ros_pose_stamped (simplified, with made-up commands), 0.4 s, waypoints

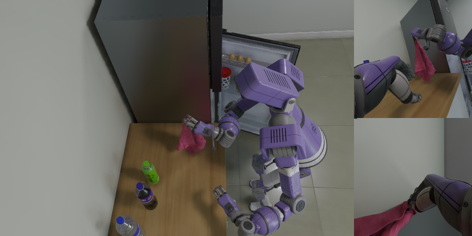R 502 68 1209, 82 -57 -5, 39 48 79, 0, tips 15 39 125, 21 51 126, 9 53 127, -13 47 122. L 295 339 987, 25 -67 -70, -66 40 -63, 45, tips 15 -17 124, 21 -77 125, 4 -77 125, -12 -78 122. Camera 285 829 2410, 18 -53 -83, -98 -15 -12
right_pose: {position: {x: 0.5021, y: 0.0679, z: 1.2090}, orientation: {x: 0.498, y: 0.528, z: 0.103, w: 0.681}}
right_gripper: {position: 0.0000}
right_thumb: {thumb_x: 0.0147, thumb_y: 0.0390, thumb_z: 0.1252}
right_index: {index_x: 0.0213, index_y: 0.0506, index_z: 0.1257}
right_middle: {middle_x: 0.0090, middle_y: 0.0534, middle_z: 0.1267}
right_ring: {ring_x: -0.0125, ring_y: 0.0468, ring_z: 0.1220}
left_pose: {position: {x: 0.2950, y: 0.3385, z: 0.9871}, orientation: {x: 0.385, y: -0.837, z: 0.389, w: 0.027}}
left_gripper: {position: 0.0452}
left_thumb: {thumb_x: 0.0151, thumb_y: -0.0170, thumb_z: 0.1242}
left_index: {index_x: 0.0209, index_y: -0.0772, index_z: 0.1255}
left_middle: {middle_x: 0.0041, middle_y: -0.0772, middle_z: 0.1253}
left_ring: {ring_x: -0.0124, ring_y: -0.0778, ring_z: 0.1217}

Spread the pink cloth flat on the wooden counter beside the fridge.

right_pose: {position: {x: 0.5021, y: 0.0680, z: 1.2091}, orientation: {x: 0.497, y: 0.528, z: 0.103, w: 0.681}}
right_thumb: {thumb_x: 0.0215, thumb_y: 0.0841, thumb_z: 0.0987}
right_index: {index_x: 0.0181, index_y: 0.0236, index_z: 0.1108}
right_middle: {middle_x: 0.0046, middle_y: 0.0386, middle_z: 0.1178}
right_ring: {ring_x: -0.0125, ring_y: 0.0467, ring_z: 0.1220}
left_gripper: {position: 0.0454}
left_thumb: {thumb_x: 0.0152, thumb_y: -0.0169, thumb_z: 0.1243}
left_index: {index_x: 0.0209, index_y: -0.0776, index_z: 0.1257}
left_middle: {middle_x: 0.0041, middle_y: -0.0773, middle_z: 0.1254}
left_ring: {ring_x: -0.0124, ring_y: -0.0777, ring_z: 0.1216}
